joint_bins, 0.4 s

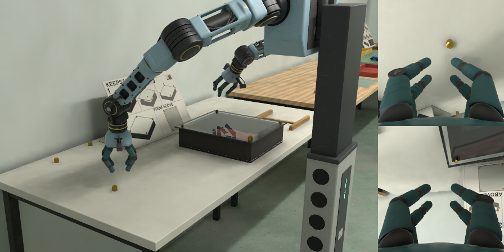R joints 40 58 -75 111 16 -65 -7, 500 -270 981, 59 -17 -79, 25 97 -2, 34, tips 18 -25 131, 19 25 131, -19 25 131, -19 -25 131. L joints 57 65 -101 64 108 -41 -145, 438 479 877, 12 -13 -98, 71 70 0, 34, tips 19 25 131, 19 -25 131, -19 -26 131, -19 26 131. Torso joints 894. Base. Camera -553 1505 1446, 55 -78 -30, -82 -57 0

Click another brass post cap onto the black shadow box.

126 128 129 128 124 125 135 78 128 128 128 128 128 128 128 128 128 128 128 128 122 121 133 112 136 125 115 77 128 128 128 128 128 128 128 128 128 128 128 128 128 128 128 128
